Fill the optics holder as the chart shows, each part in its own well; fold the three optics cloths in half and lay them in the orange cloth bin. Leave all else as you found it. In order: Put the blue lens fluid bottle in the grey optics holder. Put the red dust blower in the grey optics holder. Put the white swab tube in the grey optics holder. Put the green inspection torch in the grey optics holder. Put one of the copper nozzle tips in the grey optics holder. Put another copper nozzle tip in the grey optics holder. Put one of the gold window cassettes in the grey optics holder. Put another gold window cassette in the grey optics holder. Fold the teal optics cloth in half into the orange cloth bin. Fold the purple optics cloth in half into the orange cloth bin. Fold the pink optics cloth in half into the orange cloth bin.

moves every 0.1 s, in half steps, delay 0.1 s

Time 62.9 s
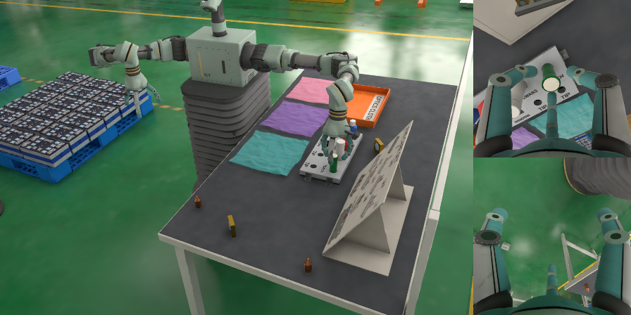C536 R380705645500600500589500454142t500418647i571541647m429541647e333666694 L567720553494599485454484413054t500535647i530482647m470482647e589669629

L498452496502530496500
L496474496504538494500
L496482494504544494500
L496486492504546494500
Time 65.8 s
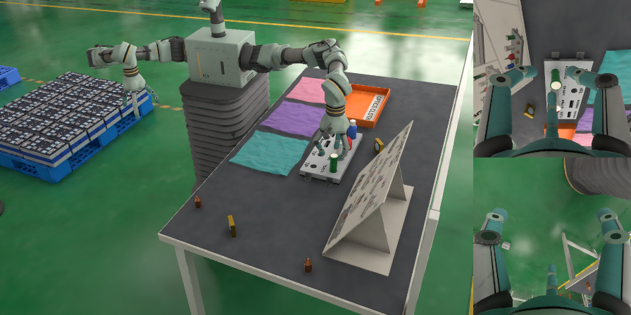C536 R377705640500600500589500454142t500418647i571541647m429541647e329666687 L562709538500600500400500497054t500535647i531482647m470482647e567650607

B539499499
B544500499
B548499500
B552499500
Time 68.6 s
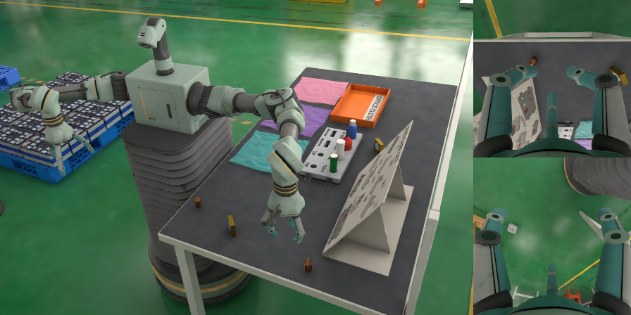C536 R331705554500600500589500454142t500418647i571541647m429541647e284666603 L517710451500600500400500497054t500535647i531482647m470482647e522651522

L546536490
L552544486500498500500
L552554486
L546562488
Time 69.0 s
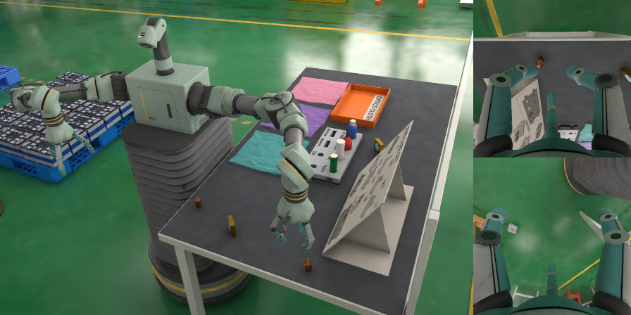C536 R331705554500600500589500454142t500418647i571541647m429541647e284666603 L524716449500600500400500497054t500535647i531482647m470482647e520655519

L534570492
L522574496
L512570500
L506562502
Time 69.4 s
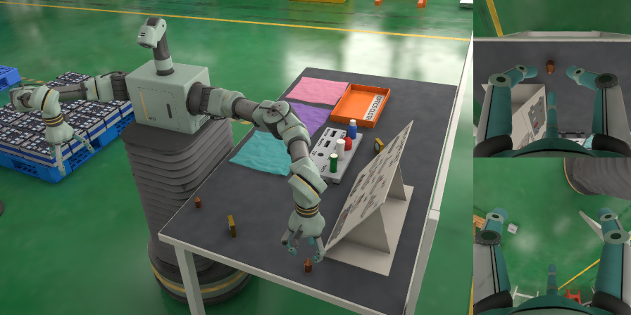C536 R331705554500600500589500454142t500418647i571541647m429541647e284666603 L529728447500600500400500496054t500535647i531482647m470482647e519662517

L502552504e490520486
L500540504e488512488
L498528504e488506490
L498518504e488504490
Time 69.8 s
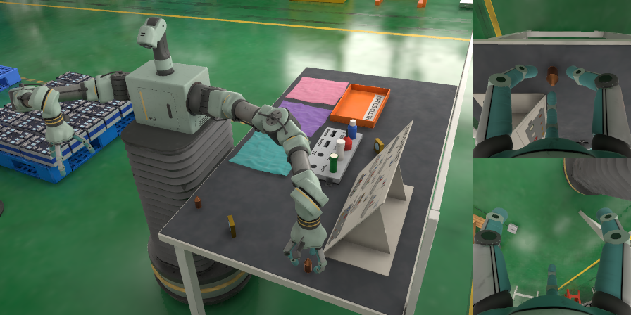C536 R331705554500600500589500454142t500418647i571541647m429541647e284666603 L530736447500600500400500496054t500535647i531482647m470482647e519664516

Le490502492
hold
hold
hold
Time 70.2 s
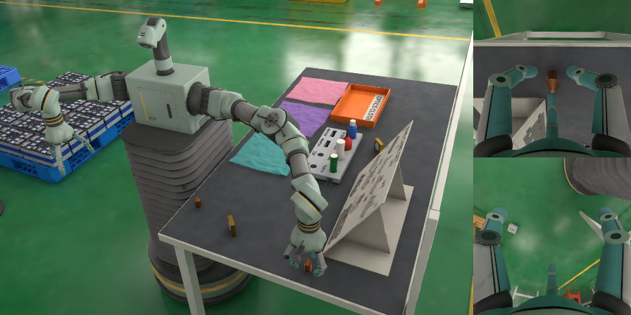C536 R331705554500600500589500454142t500418647i571541647m429541647e284666603 L530738447500600500400500496054t500535647i531482647m470482647e518664515

hold
Lt500495500i496502500m504503500
hold
Lt500495500i496502500
Lt500495500i496503500m504502500
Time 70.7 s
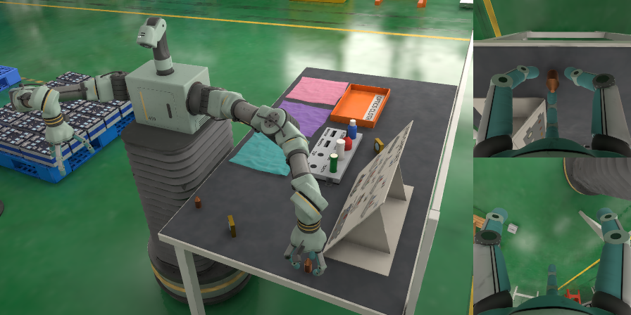C536 R331705554500600500589500454142t500418647i571541647m429541647e284666603 L530738447500600500400500496046t500531647i528484647m473485647e518664515

Lt500495500i496503500m504502500
Lt500495500i496503500m504502500
Lt500495500i496502500m504502500
Lt500495500i496502500m504502500
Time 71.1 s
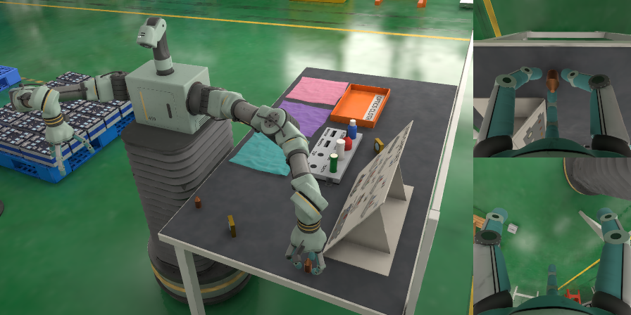C536 R331705554500600500589500454142t500418647i571541647m429541647e284666603 L530738447500600500400500496035t500524647i523487647m477487647e518664515

Lt500495500i496502500m504502500
Lt500495500i496502500m504502500
Lt500495500i496502500m504503500
Lt500495500i496502500m504503500
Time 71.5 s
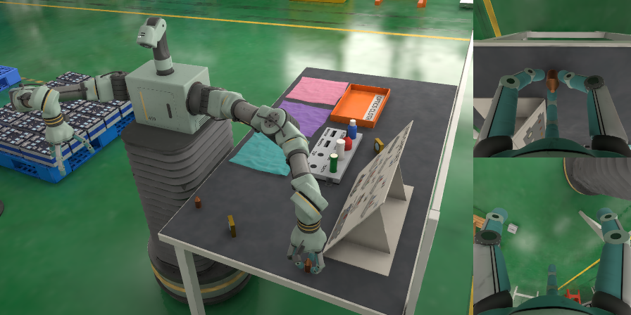C536 R331705554500600500589500454142t500418647i571541647m429541647e284666603 L530738447500600500400500496024t500518647i518489647m482489647e518664515

Lt500495500i496502500m504503500
Lt500501500i496503500m501500500
Lt500501500i496503500
Lt500497498i497502498m504503498
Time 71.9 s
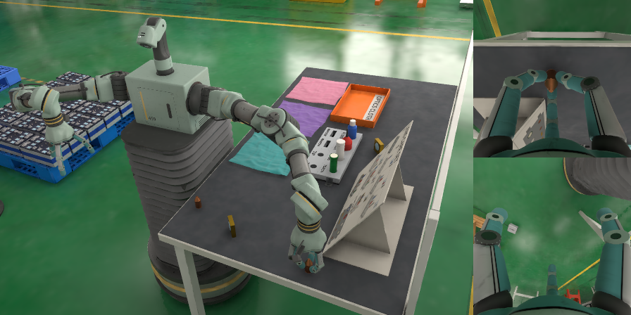C536 R331705554500600500589500454142t500418647i571541647m429541647e284666603 L530738447500600500400500496020t500517647i515492647m483490647e518664515

Lt500491497i493504496m510506496
Lt500490496i491505494m512507494
hold
hold
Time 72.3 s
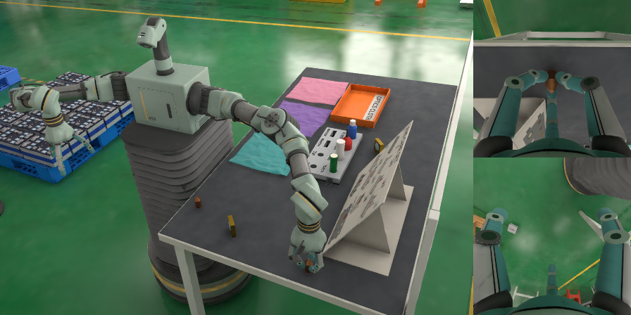C536 R331705554500600500589500454142t500418647i571541647m429541647e284666603 L530738447500600500400500496017t500515646i514493646m484491647e518664515

L498482504i491504496
L498468504
L498448504
L494432508
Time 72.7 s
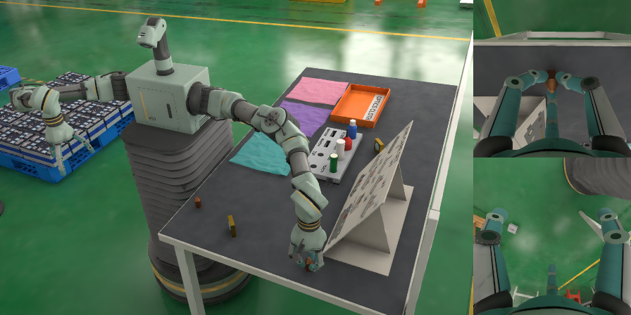C536 R331705554500600500589500454142t500418647i571541647m429541647e284666603 L530735447500600500400500496017t500515646i514492646m485491647e518662516

L486426520500508500500
L478428536500518500500t500491496i489506495m513507494
L470446554500528500500t500489495i488506493m514508492e550466552
L461464568500536500500i487507493m515509492e561482563
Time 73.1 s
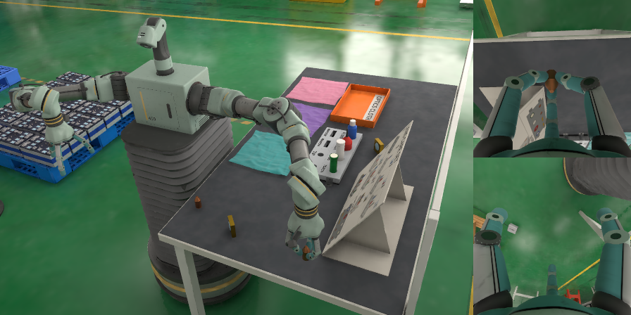C536 R331705554500600500589500454142t500418647i571541647m429541647e284666603 L527725451500600500400500504016t500514646i514492646m485490647e523655521

L455478578500540500500
L449486582500544500500
L447488584500544500500
L447490584500544500500
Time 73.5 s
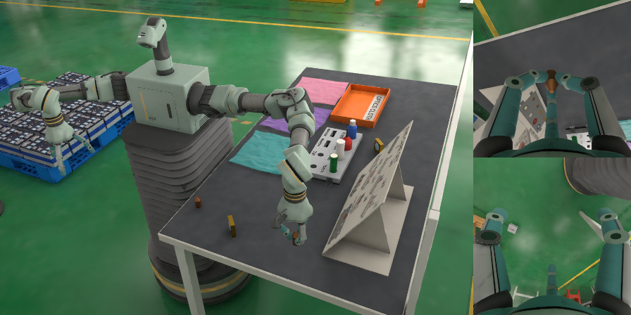C536 R331705554500600500589500454142t500418647i571541647m429541647e284666603 L520723463500600500403500526016t500514646i514492646m485490647e533656532

L449490584500544500500
L449490584500546500500
L449490584500546500500
L449490584500544500500
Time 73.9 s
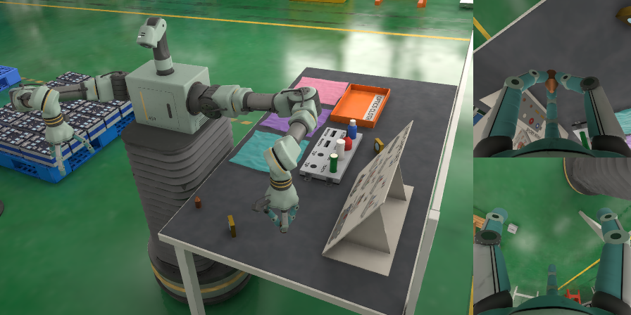C536 R331705554500600500589500454142t500418647i571541647m429541647e284666603 L512722475500600500413500549016t500514646i514492646m485490647e541660540

L453490578500540500500
L459490570502536500500
L467492558502530500500
L476494546502522500500
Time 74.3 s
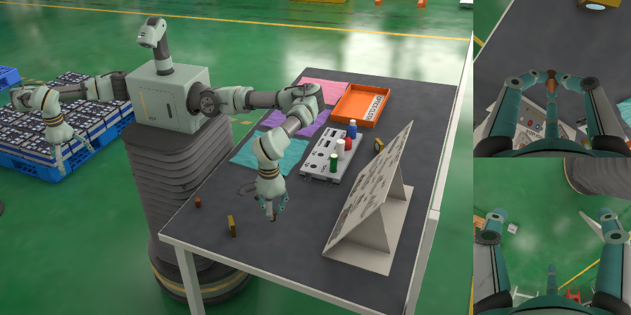C536 R331705554500600500589500454142t500418647i571541647m429541647e284666603 L506721485500600500423501564016t500514646i514492646m485490647e543659545

L482494534500516500500
L488494524500510500500i487506494
L494494516500506500500
hold
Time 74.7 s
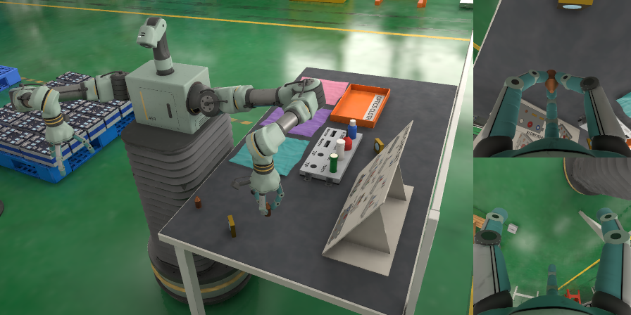C536 R331705554500600500589500454142t500418647i571541647m429541647e284666603 L503721490501600500429500571016t500514646i514492646m485490647e544656548

hold
hold
L498498504 B499500501
B492498510
B480495526
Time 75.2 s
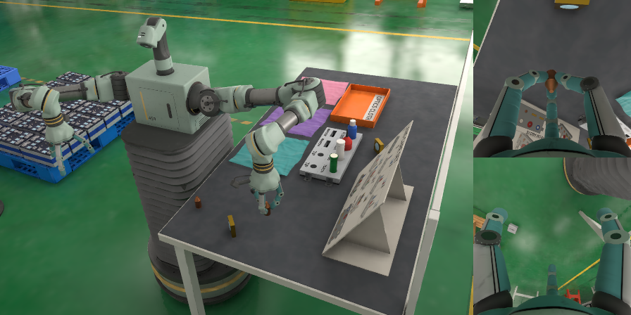C536 R331705554500600500589500454142t500418647i571541647m429541647e285666603 L503721491500600500430500571016t500514646i514492646m485490647e545656550

L502494510 B467492543
B457489556
B452487563
B452487564
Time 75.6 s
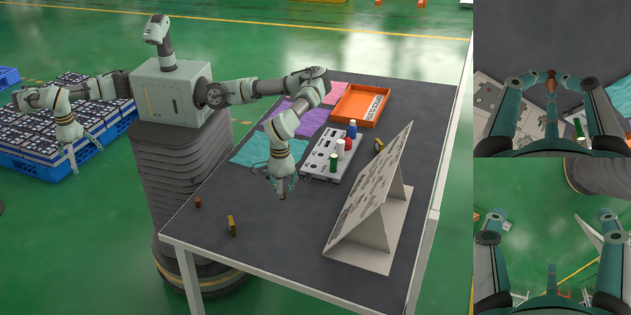C536 R344705558500600500594500467142t500418647i571541647m429541647e292666599 L524721518500600500421500561016t500514646i514492646m485490647e558655588

B456488558
B465491547
B478494531
R498500496
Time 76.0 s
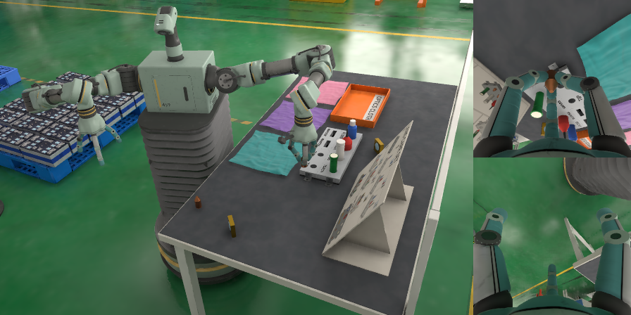C536 R359705565500600500598500482142t500418647i571541647m429541647e300666596 L542720554500600500412500547016t500514646i514492646m485490647e564657622

hold
hold
hold
hold
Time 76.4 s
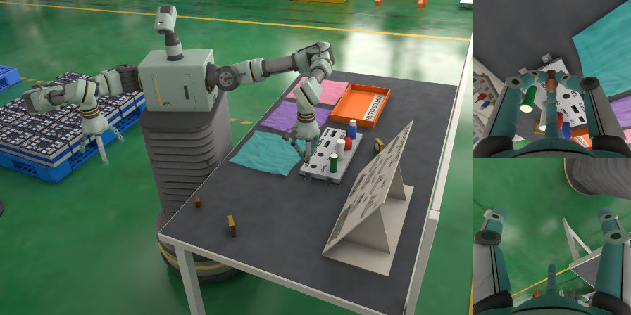C536 R359706563500600501599500483142t500418647i571541647m429541647e300666596 L543721554500600501412500547016t500514646i514492646m485490647e564657622

hold
hold
hold
hold
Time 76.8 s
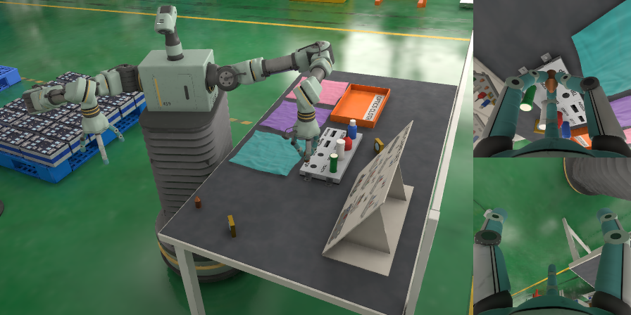C536 R359705564500600500599500483142t500418647i571541647m429541647e300666597 L543720556500600500411500547016t500514646i514492646m485490647e564656622

Lt501489495i487505494m516508492
hold
hold
hold
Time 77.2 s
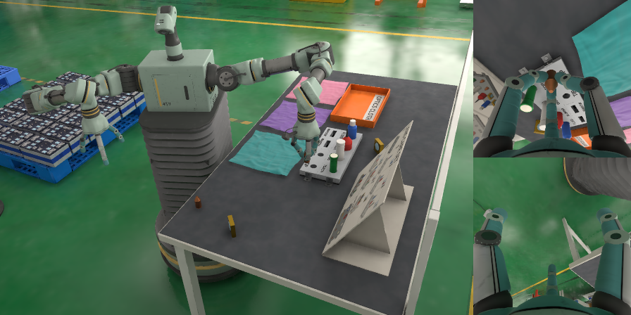C536 R359705564500600500599500483142t500418647i571541647m429541647e300666596 L543721555500600500411500547016t500514646i514492646m485490647e564656622

hold
L504498506
L508502512
L516504520
L522508526
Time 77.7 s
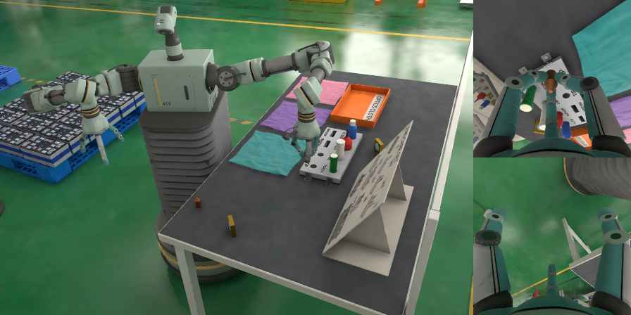C536 R359705564500600500599500483142t500418647i571541647m429541647e300666596 L544721556500600500411500547016t500513646i514492646m485489647e564655624

L528514532
L530520534500500498500
L526526528
L518530522
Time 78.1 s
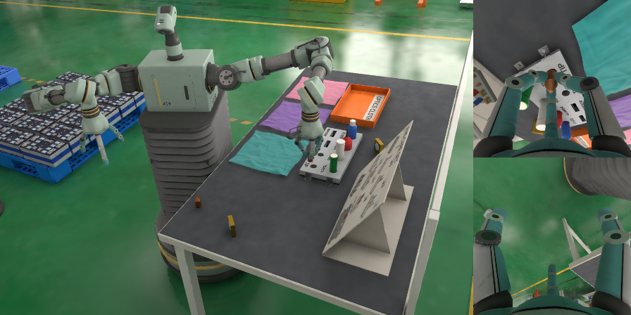C536 R359705564500600500599500483142t500418647i571541647m429541647e300666596 L548724560501600500412501547016t500513646i514492646m485489647e564652628

L510530514
L506524508
L502518504
L500512504
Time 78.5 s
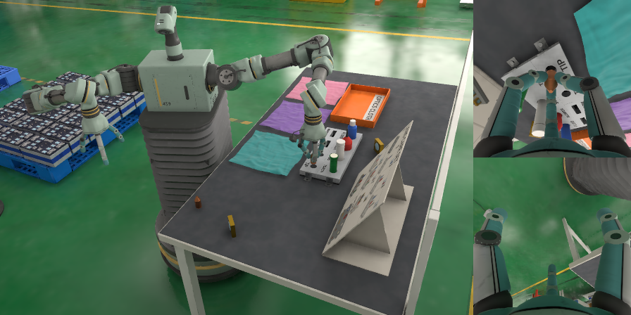C536 R359705564500600500599500483142t500418647i571541647m429541647e300666596 L550729562501600500412501547016t500513646i514492646m485489647e564653629

Lt501490495i487506493m515510491
hold
hold
hold
